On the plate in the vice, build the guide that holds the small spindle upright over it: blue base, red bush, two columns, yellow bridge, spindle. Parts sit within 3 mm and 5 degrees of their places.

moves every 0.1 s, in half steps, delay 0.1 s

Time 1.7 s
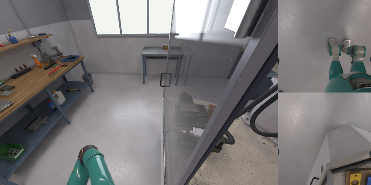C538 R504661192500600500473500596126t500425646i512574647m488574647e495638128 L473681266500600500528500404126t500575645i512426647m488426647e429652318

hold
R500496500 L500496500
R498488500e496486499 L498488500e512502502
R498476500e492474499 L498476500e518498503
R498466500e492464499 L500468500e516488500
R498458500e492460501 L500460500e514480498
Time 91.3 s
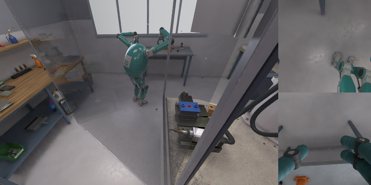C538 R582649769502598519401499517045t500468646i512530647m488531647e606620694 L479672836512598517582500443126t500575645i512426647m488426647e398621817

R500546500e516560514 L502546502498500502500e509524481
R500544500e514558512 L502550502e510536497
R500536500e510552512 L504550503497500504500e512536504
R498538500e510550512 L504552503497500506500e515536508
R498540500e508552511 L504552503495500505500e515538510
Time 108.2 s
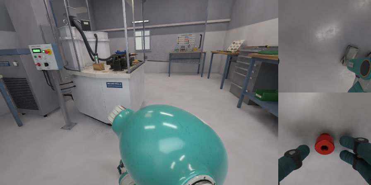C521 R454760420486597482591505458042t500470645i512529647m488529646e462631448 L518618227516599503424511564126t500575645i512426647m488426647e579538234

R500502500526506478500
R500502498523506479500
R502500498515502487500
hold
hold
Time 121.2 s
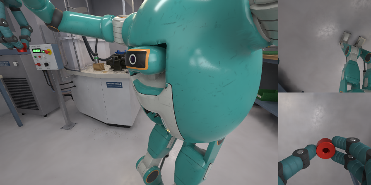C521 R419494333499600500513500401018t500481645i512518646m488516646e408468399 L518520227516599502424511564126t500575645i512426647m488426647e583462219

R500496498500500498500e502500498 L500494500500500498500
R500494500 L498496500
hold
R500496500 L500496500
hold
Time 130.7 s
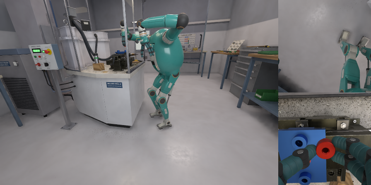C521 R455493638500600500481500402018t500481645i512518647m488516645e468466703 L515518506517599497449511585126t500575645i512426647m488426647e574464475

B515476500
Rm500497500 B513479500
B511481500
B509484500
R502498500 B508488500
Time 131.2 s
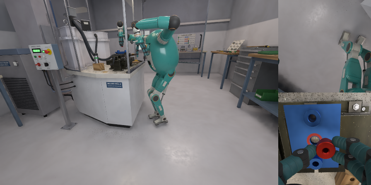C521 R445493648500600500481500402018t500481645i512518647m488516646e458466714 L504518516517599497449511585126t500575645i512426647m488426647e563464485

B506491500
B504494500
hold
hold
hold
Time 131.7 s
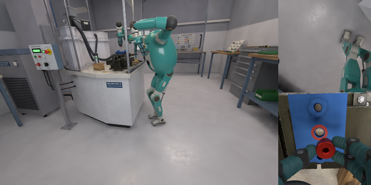C521 R441493651500600500481500402018t500481645i512518647m488516646e454466717 L501518519517599497449511585126t500575645i512426647m488426647e559464489

hold
hold
R501510508500500502500e509494517
R503522512500500504500e516488527
R503532514500500504500e520488533
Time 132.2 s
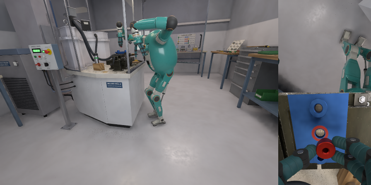C521 R442494652499600500481500402018t500481645i512518647m488516646e455465718 L501518518517599497449511585126t500575645i512426647m488426647e560464489

R503538512498500504500e520490529
R501534508e513500521
R500524504e505504508
R500516500
hold
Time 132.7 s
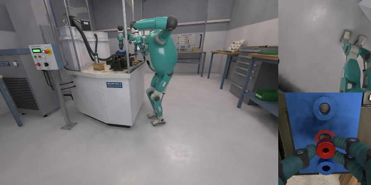C521 R442502654497600499481498402018t500481645i512518647m488516646e458465725 L502518519517599498449511585126t500575645i512426647m488426647e560464489

hold
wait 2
R500502500
R500508500502500500500
R500510500
R500510500
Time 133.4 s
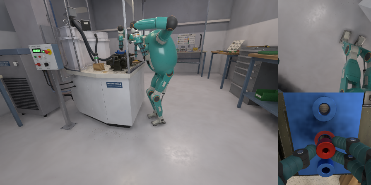C521 R442504654497600499481499402018t500481645i512518647m488516646e458465725 L502518518517599497449511585126t500575645i512426647m488426647e560464489

R500510500
R500510500
R500508500
R500508500
R500508500
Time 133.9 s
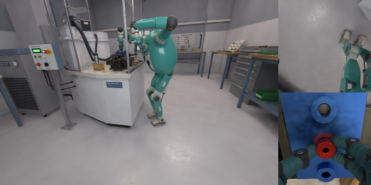C521 R442506654497600500481499402018t500481645i512518647m488516646e458466725 L502518518517599497449511585126t500575645i512426647m488426647e560464489

R500510500
R500510500
R500508500
R500508500
R500500500
hold
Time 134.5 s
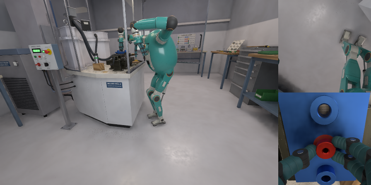C521 R442508654497600500481499402018t500481645i512518646m488516646e458467725 L502518518516599497449511585126t500575645i512426647m488426647e560464489

hold
hold
Ri500494498m500496498
hold
Rt500506498
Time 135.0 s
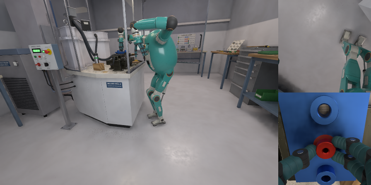C521 R442508654497600500481499402018t500481645i512518647m488516646e458467725 L502518518517599497449511585126t500575645i512426647m488426647e560464489

Rt500502500i500498500m500499500
Rt500499500i500501500m500501501
Rt500498500i500502500m500502501
Rt500497500i500503500m500503500
Rt500496500i500504500m500505500
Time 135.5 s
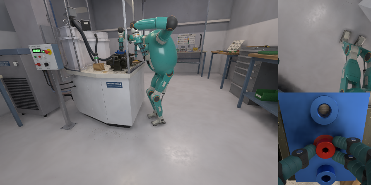C521 R442508654497600500481499402021t500480645i512519647m488517646e458467725 L502518518517599497449511585126t500575645i512426647m488426647e560464489

Rt500494500i500506500m500507500
Rt500494500i500506500
Rt500494500i500504500
Ri500501500
hold
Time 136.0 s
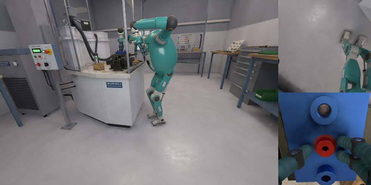C521 R442508654497600500481499402033t500474645i512525647m488524647e458467725 L502518518517599497449511585126t500575645i512426647m488426647e560464489

hold
R500468500t500502500i500498500m500498500
R500440506500502500500t500506499i500496499m500497499e506466498
R497446540500514502500t500502500i500501500m500502500e528460528
R495468578502528504500
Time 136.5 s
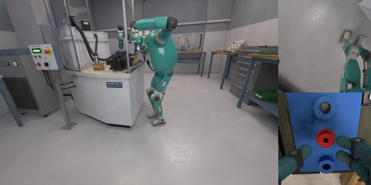C521 R442502654497600500480499402034t500473645i512524646m488523646e459464725 L501518518516599497449511585126t500575645i512426647m488426647e560464489

R495490602502534506500
R497500608504536506500m500501500
R499508606504538504500
R499510604504536504500
R499514606504536504500
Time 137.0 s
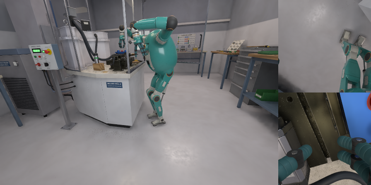C521 R441499683492600504448499415035t500473645i512526647m488526646e477458743 L502518519516599498449511585126t500575645i512426647m488426647e560464489

R499516608506536504500
R499516608506536504500
R499516606506536504500
R499516604506536504500
R499518606506536504500
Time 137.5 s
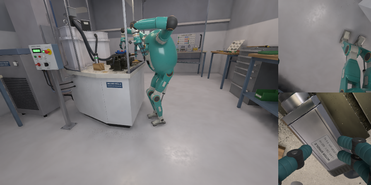C521 R441503713491599511422500437035t500473645i512526647m488526646e500452754 L502518518516599498448511585126t500575645i512426647m488426647e560464489

R499520606506536504500e554486508
R501520606506538502500
R499520604508536503500
R499522606508536503500
R501524604508536503500
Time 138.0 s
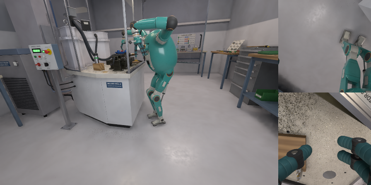C521 R441508742493598520406500467035t500473645i512526647m488526646e514448756 L502518518516599498449511585126t500575645i512426647m488426647e560464489

R501526604508536503500
R501526604508536501500
R501528604506536500500
R501530602506536500500
R503532602508536501500
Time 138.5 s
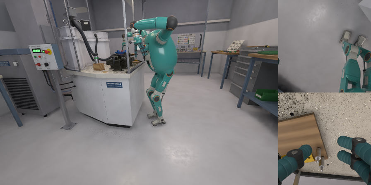C521 R442516771500597526400500501035t500473645i512526647m488526646e515447756 L502518518516599497449511585126t500575645i512426647m488426647e560464489

R503534600508534499500
R505538601508534499500
R506544595508534499500
R508550587506532498500
R508554559504522498500
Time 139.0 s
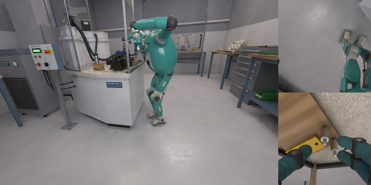C521 R444526798511595530406501534035t500473645i512526647m488526646e506452756 L502518518516599497449511585126t500575645i512426647m488426647e560464489

R508552533504514500500
R505532512
hold
hold
R511530513
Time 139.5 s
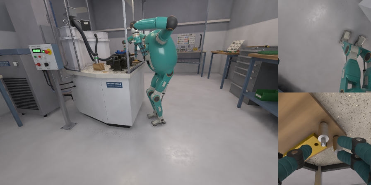C521 R445534805514594531409500542035t500473645i512526647m488526646e501457756 L502518518516599497449511585126t500575645i512426647m488426647e560464489

R520558525502500500500
R518562525
R509550517500500500500
R504540506
R502530502
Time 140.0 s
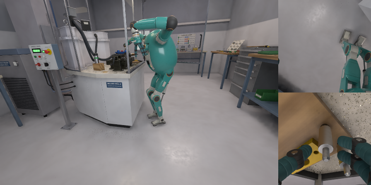C521 R449546809515594531409500542035t500473645i512526647m488526646e498461756 L502518519516599497449511585126t500575645i512426647m488426647e560464489

R500518500
hold
hold
Rt500504500i500496500m500496500
Rt500511500i500488500m500488500
Rt500511500i500488500
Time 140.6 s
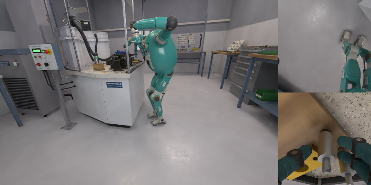C521 R449551810514594531409500542034t500474645i512525647m488525646e497463756 L502518518517599497449511585126t500575645i512426647m488426647e560464489

Rt500511500i500489500m500489500
Rt500504499i500497499m500497499
Rt500508497i500494497m500496498
Rt500513494i500489495m500492496
Rt500511495i500491496m500493497
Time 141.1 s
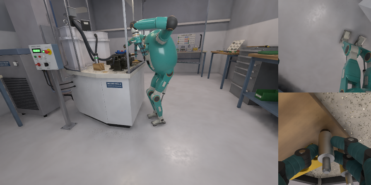C521 R449550810514594531409500542014t500484646i512516647m488515646e497463756 L502518518517599497449511585126t500575645i512426647m488426647e560464489

Rt500510496i500491497
Rm500494498
Ri500490497
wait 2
R500480500
R496460500
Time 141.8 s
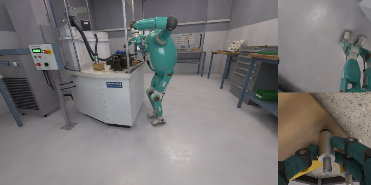C521 R449550810515594531409500542013t500485645i512516647m488514646e497463756 L502518518517599497449511585126t500575645i512426647m488426647e560464489

R474444498500498500500
R448436495500494500500m500493498
R429434483500490500500t500511496i500488496m500492498
R424434473500486500500t500513495i500487495m500491497
R429434457500484500500t500514494
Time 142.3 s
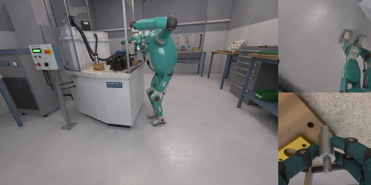C521 R439536808513594532408500538013t500485645i512516647m488514646e495463755 L502518519517599497449511585126t500575645i512426647m488426647e560464489

R437436446500482500500
R444438434500480500500
R453442425500480500500
R461446417498478500500e499478492
R470450414498476500500
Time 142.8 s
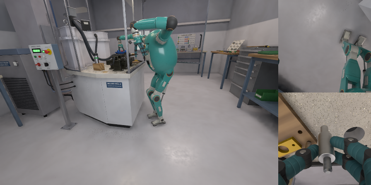C521 R421518790507594533402500520012t500485645i512516647m488514646e489462753 L502518519517599497449511585126t500575645i512426647m488426647e560464489

R476452408498474500500
R482456405498474500500
R486458403498474500500
R490462403498474500500
R495464399498474500500
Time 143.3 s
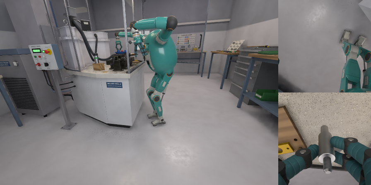C521 R416506765498594533400500495012t500485645i512516647m488514646e490458752 L502518519517599497449511585126t500575645i512426647m488426647e560464489

R499466400498474500500
R501468398498472500500
R503470398498472498500
R505472398498472498500
R507474398498472500500
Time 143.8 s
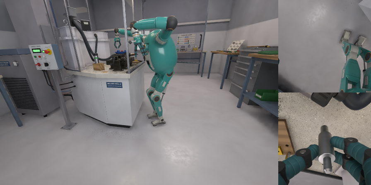C521 R415497737491595530405500470012t500485645i512516647m488514646e487457750 L502518518517599497449511585126t500575645i512426647m488426647e560464489

R509476398498472500500
R511478396498472498500e469496478
R513478397498472498500e466494474
R515478397498472498500e468494474
R517480399498472498500
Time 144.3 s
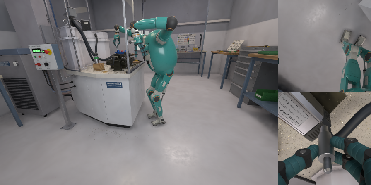C521 R418491709483595526416500445012t500485645i512516647m488514646e479456744 L502518518517599497449511585126t500575645i512426647m488426647e560464489

R519484399498472500500
R521486397498472500500
R523486397498472498500e463480455
R525488397498472498500e471468452 Le500500500
R527492400498472498500e469472450
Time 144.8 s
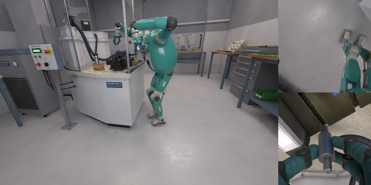C521 R423487681478596520434500425012t500485645i512516647m488514646e469453734 L501517518516599497449511585126t500575645i512426647m488426647e560464489

R529502402498474498500e465482446
R528502408498476500500e477472450
R524514435500482500500e482484465
R518518463498490500500e489496481
R509518485e494504494
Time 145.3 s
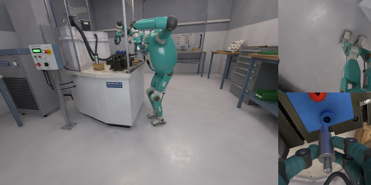C521 R429488659475596515450500413012t500485645i512516647m488514646e462447721 L502518518516599497448511585126t500575645i512426647m488426647e560464489

hold
hold
hold
R500500500
R500504500500500504500
R502506500501500510500
